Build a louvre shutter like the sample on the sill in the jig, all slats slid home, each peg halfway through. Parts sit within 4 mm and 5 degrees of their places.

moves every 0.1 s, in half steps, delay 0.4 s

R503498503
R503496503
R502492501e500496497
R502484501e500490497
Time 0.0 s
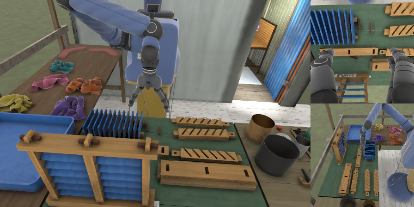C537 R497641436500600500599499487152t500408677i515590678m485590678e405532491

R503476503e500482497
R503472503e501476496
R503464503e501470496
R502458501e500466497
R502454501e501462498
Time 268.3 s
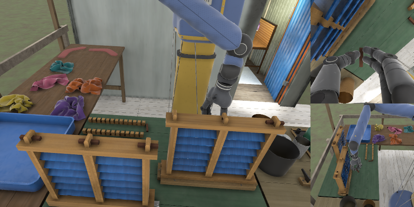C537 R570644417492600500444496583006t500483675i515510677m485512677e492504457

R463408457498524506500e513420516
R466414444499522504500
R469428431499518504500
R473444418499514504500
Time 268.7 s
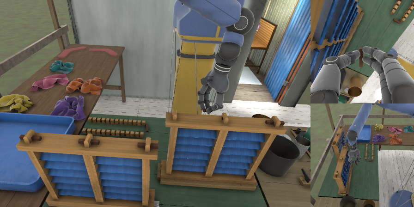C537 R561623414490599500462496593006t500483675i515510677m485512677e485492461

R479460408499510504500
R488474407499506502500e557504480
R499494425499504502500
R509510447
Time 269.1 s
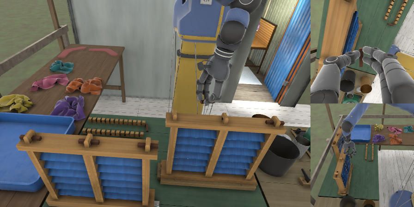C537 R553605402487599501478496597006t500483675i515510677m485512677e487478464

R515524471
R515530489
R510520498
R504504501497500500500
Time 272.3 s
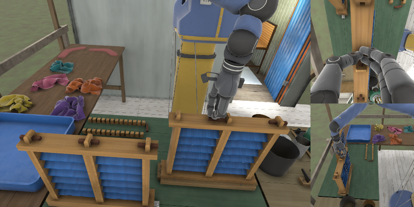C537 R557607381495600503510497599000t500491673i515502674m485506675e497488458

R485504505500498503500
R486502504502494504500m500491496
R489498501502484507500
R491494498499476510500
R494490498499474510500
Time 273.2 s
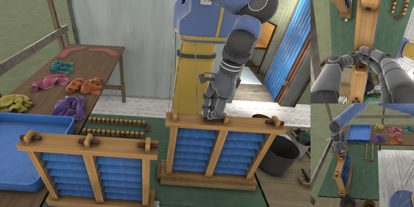C537 R553607380489599503497497600000t500491673i515502674m485506675e498486459

hold
hold
hold
R505498504
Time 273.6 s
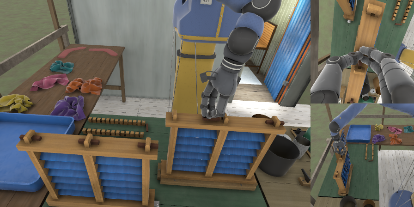C537 R551606379486599501489497599000t500492673i515502674m485506675e500483459

hold
R505496504
hold
hold
hold
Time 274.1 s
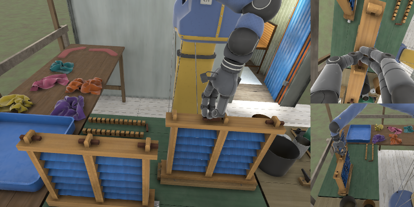C537 R552606380486599501489497599000t500492673i515502674m485506675e500483459

R498498506501504496500
R493500508501510490500
R488500508499516486500
R485500508500520484500
R488500508502516486500
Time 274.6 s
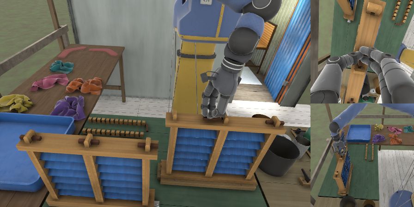C537 R552606380486599501489497599000t500492673i515502674m485506675e500483459

R496504507501510490500
R502506504
R505508504
R503508503t500505497i500500499m500496498
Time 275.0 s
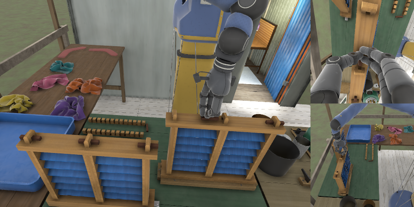C537 R550606381495600503500497600000t500492673i515502674m485506675e491486461

Rt500494501i500511503m500507501
Rt500487503i500517504m500514502
Rt500486504i500519505m500516503
Rt500488503i500522506
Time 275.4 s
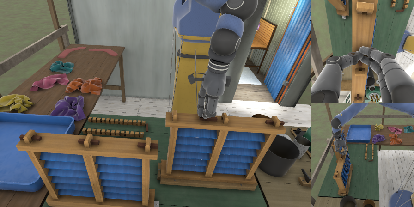C537 R549607381500600503504497600000t500491673i515502674m485506675e487488461

Rt500495501i500523507m500505501
Ri500523507
R503506505i500522507
R503486503i500504501
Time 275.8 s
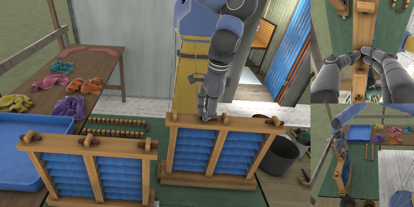C537 R549608381500600503504497600008t500481675i515507672m485517677e487488461

R503464503i500493499
R502456504i500490498
R503460505
R503474503
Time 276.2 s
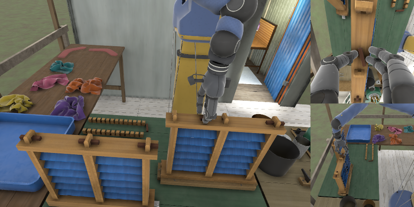C537 R549609381500600504504497600027t500477676i515530680m485522678e487489461

hold
hold
hold
R503498503500492500500
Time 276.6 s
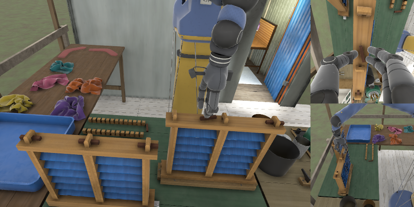C537 R549601381500600503504497600023t500477676i515523678m485522678e486484463

R503500503500484500500
R503502503500476500500
R503506500500472500500
R503512500500476500500
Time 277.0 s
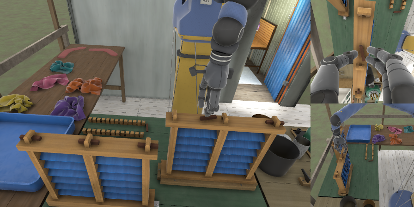C537 R549601381500600503504497600023t500477676i515522678m485522678e486484463

R504518501500482500500
R504524501500490500500
R503526503
R502524504
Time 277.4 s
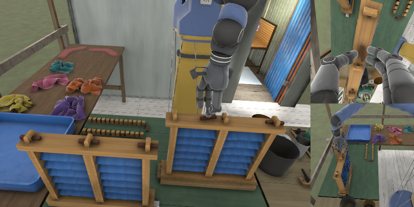C537 R549602381500600504488496599023t500477676i515522678m485522678e488483462

R500518503
R503508503
Rt500500501e508504497
hold
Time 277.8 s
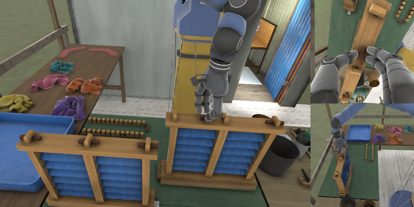C537 R549607381499600504479496598023t500477676i515522678m485522678e489486461

hold
R502504504t500499501
Rt500504501i500495500m500496500
hold
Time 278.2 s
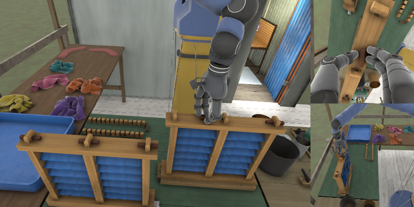C537 R549609380500600503479497598022t500477676i515522678m485522678e489487461

Ri500495500m500496500
Rt500505500i500495500m500496500
Rt500505500i500495500m500496500
Rt500505500i500495500m500496500
Rt500502500i500495500m500495500
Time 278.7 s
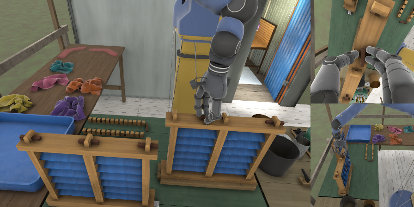C537 R549609380500600503480497598017t500480677i515519678m485519678e489486461

Rt500504498i500496498m500497499
Rt500513494i500491495m500492496
Rt500521490i500486493m500487494
R502500507t500522489i500485493m500485493
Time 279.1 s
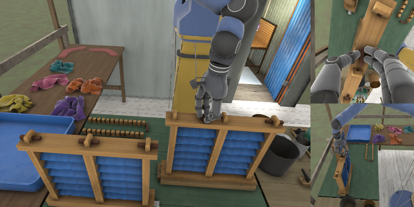C537 R549609380500600503479497598009t500483677i515514679m485515678e488486461

R502490507t500521491m500486494
R503474503500500503500
R503460500500502506500
R507462498498504511500
R512476495497506519500
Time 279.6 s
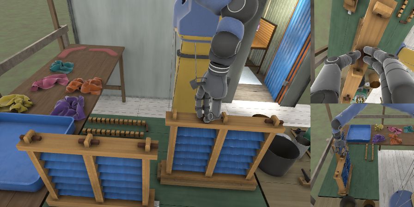C537 R549609380500600503479497598006t500485675i515513677m485514677e488486461

R518496494497504519500
R520516496497504513500
R514522499
R506512502500500503500
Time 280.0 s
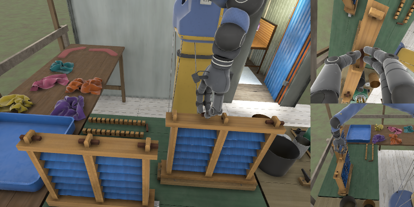C537 R549603380495600503481497598006t500485676i515513677m485514677e492482461

hold
hold
hold
hold
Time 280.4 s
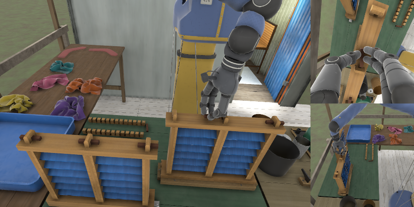C537 R552605379486599501484497599006t500485676i515513677m485514677e500483459

R509504502497502500500
R510510504496506499500
R510510504
R511504502497504500500
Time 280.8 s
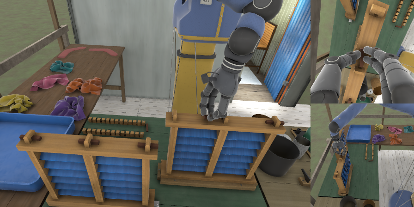C537 R552606379486599501484496599006t500485676i515513677m485514677e501483459

R511500502
R511500502
R508498499
R507498498
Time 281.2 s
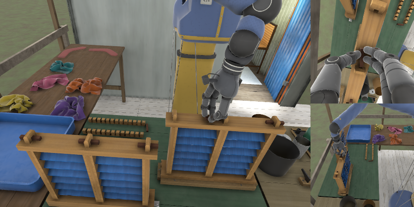C537 R553608379486599500487498599006t500485676i515513677m485514677e501484458

R504498501500504500500
R503500505501510498500
R503500508500514497500
R506500508500518497500
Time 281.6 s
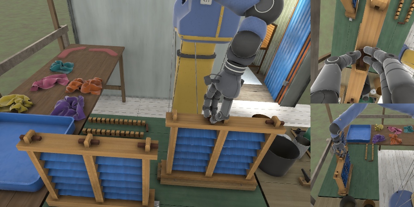C537 R555608379486599499488499599006t500485676i515513677m485514677e502485458

R508500509500518494500
R509500511500518494500
R511500509499514492500
R512500505499510492500
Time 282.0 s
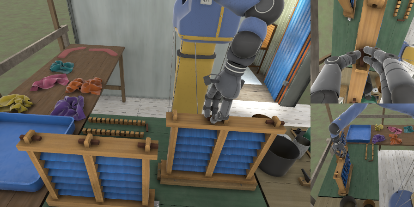C537 R555608379488599501494499600006t500485676i515513677m485514677e501486458

R507500504500504494500
hold
R503496503
hold
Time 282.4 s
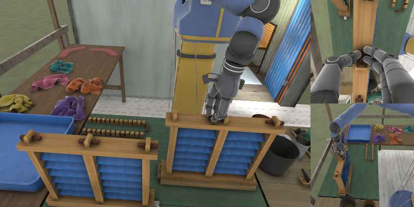C537 R557608380493600502506499600006t500485676i515513677m485514677e497488458

hold
hold
Rt500510496i500492497m500492497
Rt500499500i500499500m500499500
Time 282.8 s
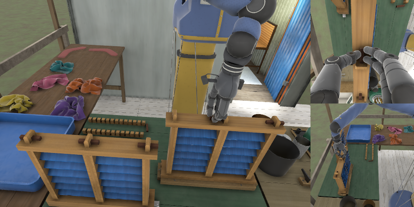C537 R558609381495600502508499600006t500485676i515513678m485514677e495489458

Rt500499500i500501500m500502500
Rt500498500i500503500m500503500
Rt500498500i500504500m500504500
hold
Ri500503500m500501500
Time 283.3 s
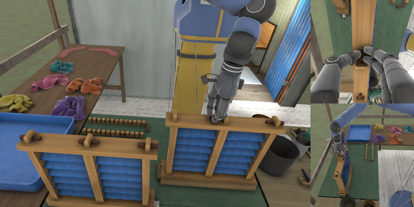C537 R558609381495600502508499600007t500484676i515513678m485514677e495489458

Rt500498500m500501500
R490498505498500499500
R469498505498498496500i500501500e467502511
R451496502497496495500t500499500m500501500e454500516
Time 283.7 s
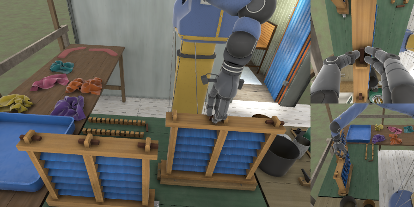C537 R558609381495600502508499600014t500481676i515517678m485518678e495489458

R446494498495496493500e450502518
R460496492497498495500
R484498478
R510498477
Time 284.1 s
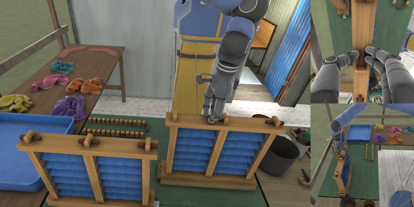C537 R553609381497600501507499600017t500480676i515519678m485519678e491489460

R525496487
R528496498
R527496502
R521496503
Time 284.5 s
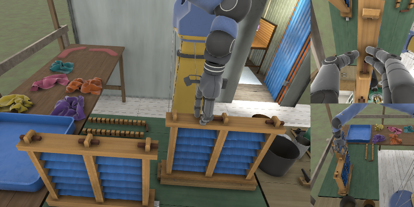C537 R546608377501600499506501600017t500479676i515519678m485519678e485489462

R517496502
R514498502
hold
hold
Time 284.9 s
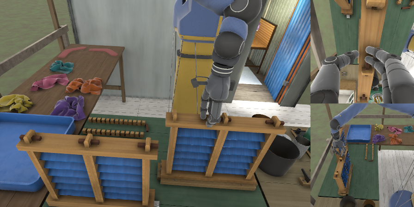C537 R551608376500600499506501600017t500479676i515519678m485519678e489489460

hold
hold
hold
R495476503
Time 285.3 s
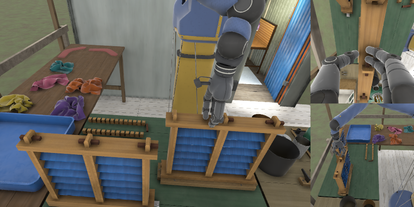C537 R553609376500600499506501600017t500479676i515519678m485519678e491489460

R488456505500498500500
R484436515500492500500
R482434527500486500500t500498500i500502500m500502500
R475456542502476501500
R464492556502468501500i500502500e458480524
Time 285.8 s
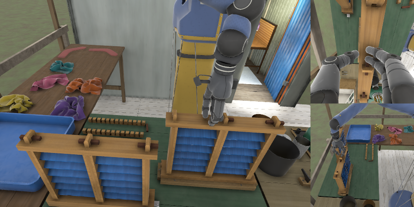C537 R552605376500600499506501600017t500479676i515519678m485519678e490488460

R460512561502464501500
R456520563502462501500
R459524563503462500500
R462528562503464500500
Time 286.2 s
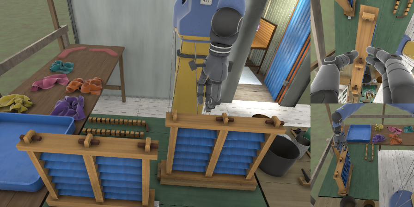C537 R547596382500600499491501600020t500478676i515521678m485521678e483480465

R461534564502464501500
R461538564502462501500
R461544564502462501500
R461550564502464501500e459516523
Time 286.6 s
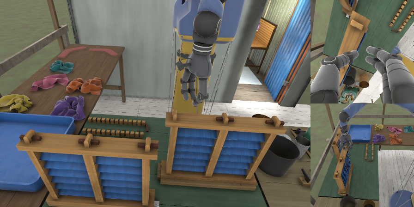C537 R537601395500600499464501593021t500477676i515521678m485521678e471478472

R461556564502464501500e452536522
R459560563502464501500e444558523
R459568563503464500500
R460572561502464501500
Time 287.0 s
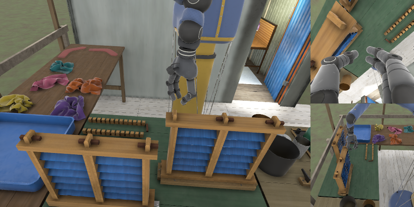C537 R528610409499600499439500579021t500477676i515521678m485521678e459480478

R463576561502464501500e453558523
R463576561502464501500e445574529
R463580558500466500500e444586534
R466582555500468500500e450582533
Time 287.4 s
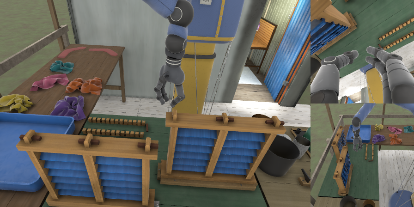C537 R518625422498600500420498559021t500477676i515521678m485521678e448488483

R466584555500470500500
R469586555500470500500
R468586552500470500500
R470586550499470502500
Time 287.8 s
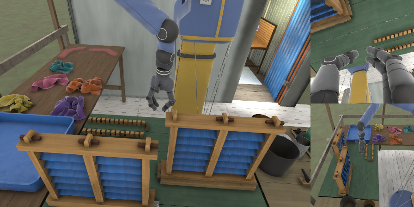C537 R509642434498600500407498536021t500477676i515521678m485521678e437502489

R469588548499472502500e484546515
R471590549500474500500
R476582540500478500500e482566524
R484570531500482500500e476580534
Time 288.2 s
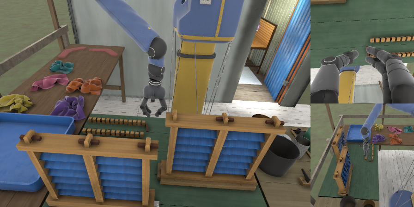C537 R502662445498600500401498514021t500477676i515521678m485521678e431515494

R490560521500488500500e481576531
R495548512e494554516
R500526506497498500500
hold
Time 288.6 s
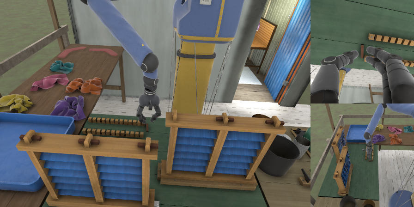C537 R496681454497600500400497495021t500477676i515521678m485521678e427526498

hold
hold
hold
R502498501
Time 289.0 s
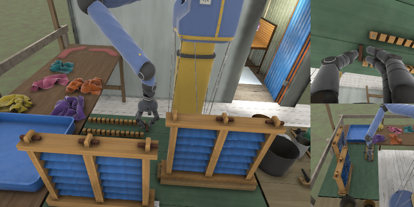C537 R494690455497600500400497491021t500477676i515521678m485521678e425537501

hold
R500498500
hold
hold
R503496503
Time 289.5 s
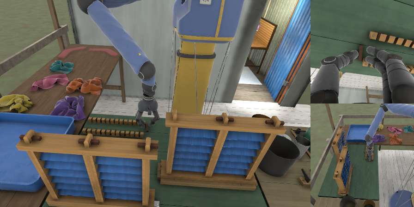C537 R494690456497600499400497491021t500477676i515521678m485521678e425537502

hold
R506504502
R511518502502502501500
R513528503
R509528502
R502524501
